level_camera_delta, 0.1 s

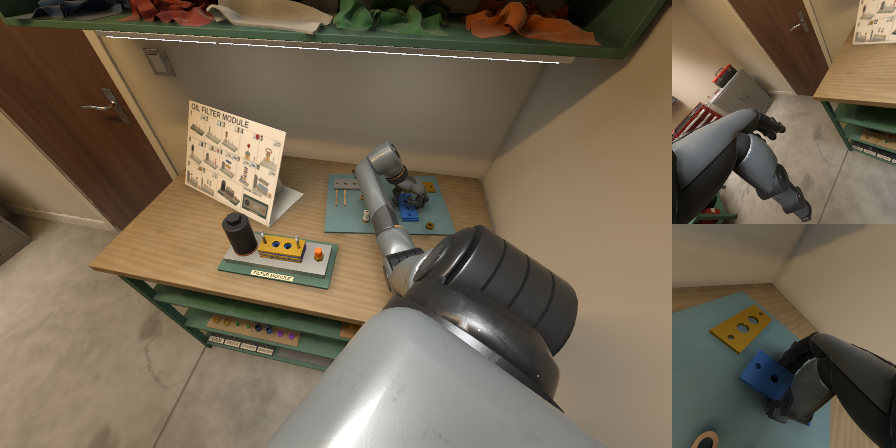R 241 595 630, 0 100 0, 100 0 2, 53, tips 17 13 124, 27 83 125, 6 82 125, -13 40 66. L -548 369 48, 0 100 0, 74 0 -67, 96, tips 17 13 122, 29 -106 123, 6 -107 125, -18 -107 121. Base. Head -48 48. Camera 623, 0 74 67, 100 0 0

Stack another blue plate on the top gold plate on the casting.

R500501500500500500483t500503499i500497500m500494500r500500497 L500500500
